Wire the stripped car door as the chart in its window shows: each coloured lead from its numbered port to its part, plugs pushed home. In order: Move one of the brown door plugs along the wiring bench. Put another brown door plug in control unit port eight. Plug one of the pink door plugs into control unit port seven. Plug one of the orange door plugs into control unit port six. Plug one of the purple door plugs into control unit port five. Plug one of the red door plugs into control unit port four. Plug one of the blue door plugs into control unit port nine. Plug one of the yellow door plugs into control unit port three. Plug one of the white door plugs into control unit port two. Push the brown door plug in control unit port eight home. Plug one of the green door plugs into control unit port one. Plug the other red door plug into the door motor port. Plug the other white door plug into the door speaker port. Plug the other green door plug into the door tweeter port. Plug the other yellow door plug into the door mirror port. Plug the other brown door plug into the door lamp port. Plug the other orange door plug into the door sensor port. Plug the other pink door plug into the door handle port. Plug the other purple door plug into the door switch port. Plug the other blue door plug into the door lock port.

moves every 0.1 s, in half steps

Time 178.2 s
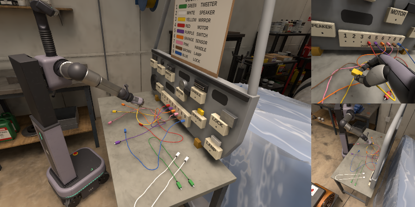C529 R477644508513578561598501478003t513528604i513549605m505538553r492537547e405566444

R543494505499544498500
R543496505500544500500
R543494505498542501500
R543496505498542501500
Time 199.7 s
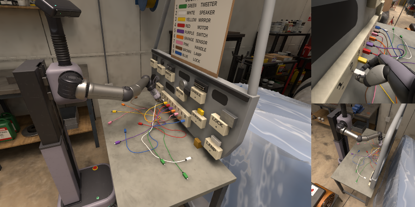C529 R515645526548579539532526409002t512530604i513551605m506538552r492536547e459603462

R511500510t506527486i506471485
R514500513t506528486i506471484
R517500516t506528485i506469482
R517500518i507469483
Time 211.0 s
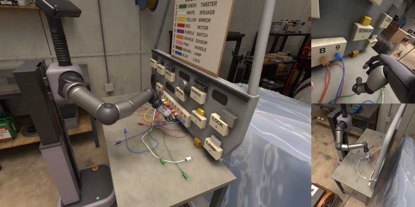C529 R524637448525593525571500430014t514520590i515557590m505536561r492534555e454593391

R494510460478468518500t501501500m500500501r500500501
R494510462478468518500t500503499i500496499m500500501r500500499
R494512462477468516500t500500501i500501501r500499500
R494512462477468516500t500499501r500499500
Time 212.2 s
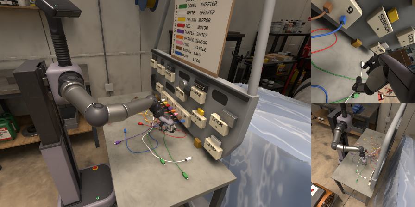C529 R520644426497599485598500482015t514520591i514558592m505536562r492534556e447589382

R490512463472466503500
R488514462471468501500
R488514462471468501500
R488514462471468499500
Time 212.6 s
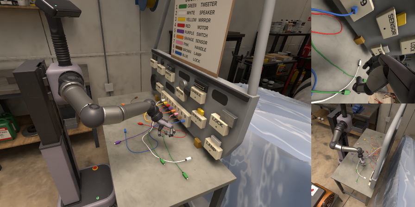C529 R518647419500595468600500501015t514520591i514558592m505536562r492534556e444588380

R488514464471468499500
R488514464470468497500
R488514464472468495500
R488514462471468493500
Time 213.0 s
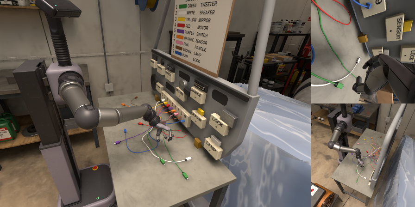C529 R517649412509588454598500520015t514520591i514558592m505536562r492534556e440587377

R486514462473468493500
R486514462473466493500
R486516462473468491500
R488524464475468490500
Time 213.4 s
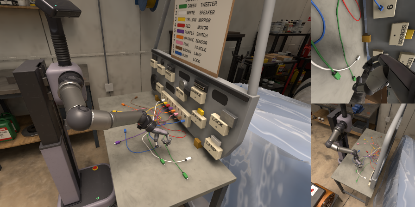C529 R515652405523579443593500538015t514520591i514558592m505536562r492534556e435586373

R489534466479472489500
R491548475483478492500
R494560485490486494500
R497556495
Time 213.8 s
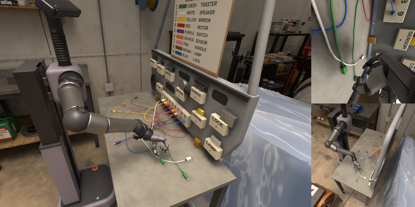C529 R514660401534572440587500549015t514520591i514558592m505536562r492534556e433587372

R498546499498498499500
R498526501
hold
hold
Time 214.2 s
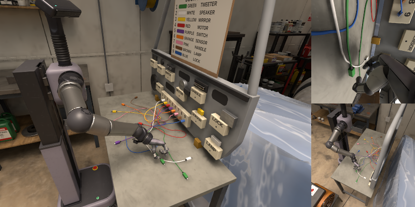C529 R514664401534572440587500549015t514520591i514558592m505536562r492534556e434589373

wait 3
R501498502
hold
hold
R502510499501496502500
R503524495501494502500
R502532493
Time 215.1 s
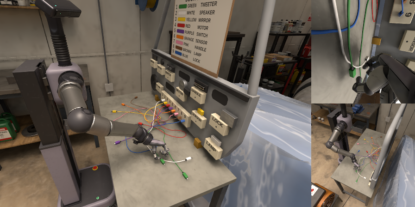C529 R515666400535572440586500550015t514520591i514558592m505536562r492534556e435589373

R501532496502496501500
R499524498
R501516502
R500508500
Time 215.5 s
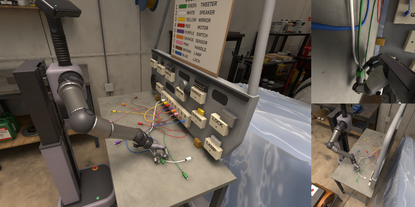C529 R515671400535573442585501552015t514520591i514558592m505536562r492534556e436590374

hold
hold
R499498502
hold
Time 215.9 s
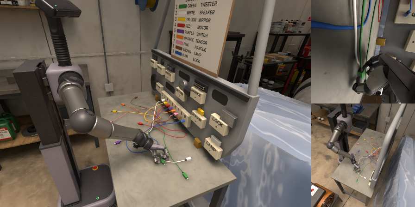C529 R515671400535573442585500552015t514520591i514558592m505536562r492534556e436590374

hold
Rt500505500i500495500
hold
Ri501495500
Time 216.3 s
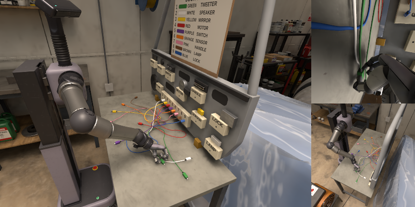C529 R515671400535573442585500552010t514524591i514555592m505536562r492534556e436590374

Ri501494500
Rt501502500i501494500
Ri501494500
Rt500498499i500494499
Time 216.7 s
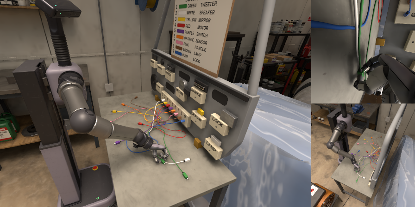C529 R515671400535573442585500552006t515525591i515549593m505536562r492534556e436590374

Rt500499499i500498499
Rt501510496i502491494m500500499r500500498
Rt502519491i504484488m500500497
Rt503524487i505480484r500500497
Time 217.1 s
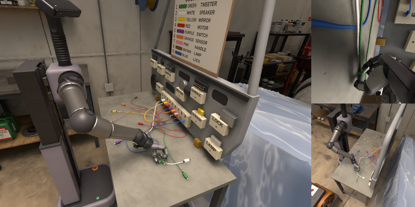C529 R515671400535573442585500552004t515526590i516548592m505537560r492534554e436590374

Rt503523486m500500497
R501494502t503523486i505479483m500500497r500500498
R501486502i505478483r500500498
R501470502t503524485m500500497r500500498
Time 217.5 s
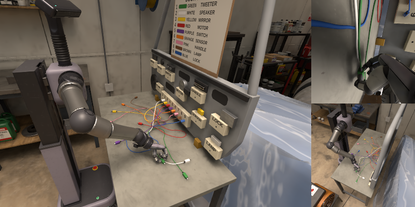C529 R515670400535573442585500552003t515527591i515548593m505537557r492534551e436590374

R500454500i505477482r500500498
R498448501
R498454501i505477481m500500498r500500498
R498468501
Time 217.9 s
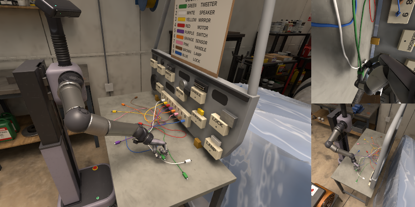C529 R515662400535573442585500552003t514527591i515548593m505537554r492534549e433588372

hold
Rm500501499r500501499
hold
hold
R499484502
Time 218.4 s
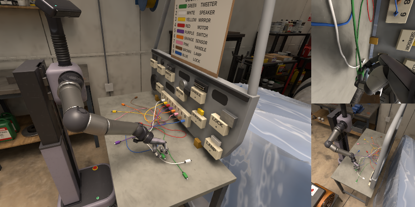C529 R515661400535573442585500552004t514527591i515548593m505538553r492535548e432587371

R500470506r500501499
R497450521498494501500
R494440541498488501500
R490446571499478502500
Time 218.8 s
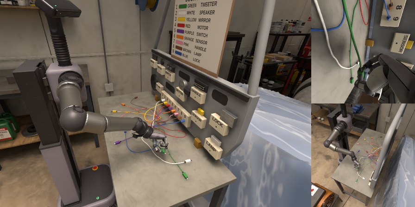C529 R515653403537573443583501555004t514527591i515548593m505538553r492536547e431586370

R486462595499472502500
R484478610497466503500
R483486616497464503500
R482490619497464503500
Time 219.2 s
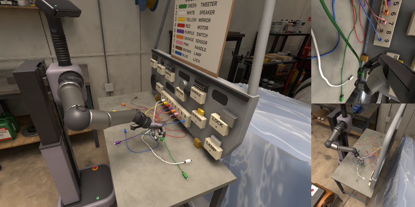C529 R513650421546573449571503570004t514527591i515548593m505538553r492536547e433586372

R482490619497464503500e536518526
R482490619497464503500e539522529
R482492619497462503500
R482490619497462503500
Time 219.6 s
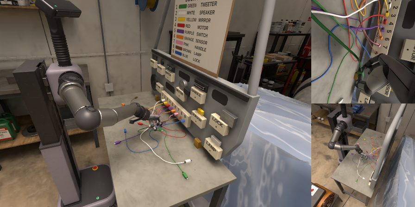C529 R510648441555573459555506583004t514527591i515548593m505538553r492536547e440589377

R482490619497462503500
R483490622496462501500
R482492627496460501500
R481492631496460501500
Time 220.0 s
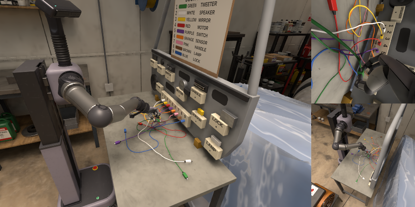C529 R508647462562573470535509593004t514527591i515548593m505538553r492536547e448591384

R481490633496460501500e558494572
R480492629496460501500e561472581
R481490625496462501500e557456582
R482492619496462501500e553446591
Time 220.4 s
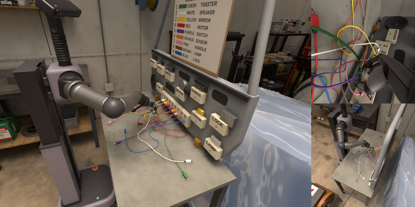C529 R505646484567573483513511599004t514527591i515548593m505538553r492536547e459589397

R483492616496464501500
R483494616496462499500
R483494616496462499500
R483492616496462499500e522404631
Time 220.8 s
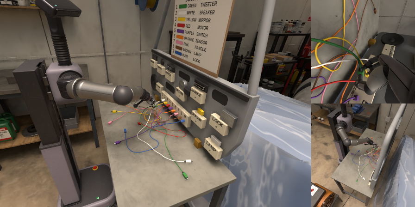C529 R503645504569572496491514599004t514527591i515548593m505538553r492536547e466581413

R483492616496464499500e510392640
R487490615496464499500e494396649
R490494612496466499500e480422642
R503498598496472499500e472444636
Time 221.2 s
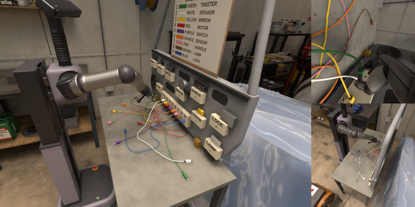C529 R501644524569572509471516594004t514527591i516548593m505538553r492536547e466565437

R518502582498478499500e468464620
R535506561
R542510541
R540508525500498500500
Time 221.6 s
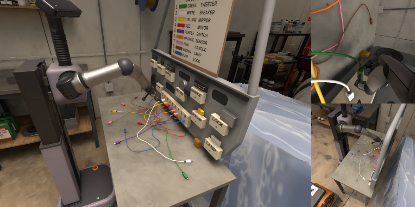C529 R507646534568572513464517592004t514527591i516548593m505538553r492536547e461561455

R529508515
R515504509
hold
R501498502
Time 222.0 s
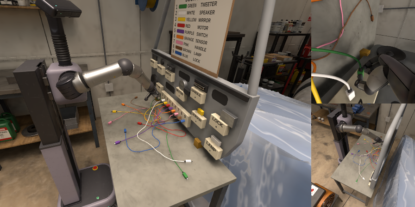C529 R510647535568572513464517592004t514527591i516548593m505538553r492536547e460563459

hold
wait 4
R496498499
hold
hold
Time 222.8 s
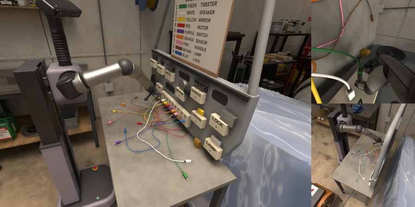C529 R510647535568572513464517592004t514527591i516548593m505538553r492536547e460563459

R498498499
hold
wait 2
R501498504
R505498505498500501500
